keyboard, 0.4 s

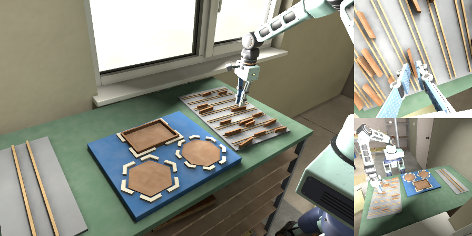R 317 558 1009, 0 100 1, -36 -1 93, 17. Base. Camera 620, 2 55 83, 100 -4 0

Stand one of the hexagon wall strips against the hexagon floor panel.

> f13 s1 q1
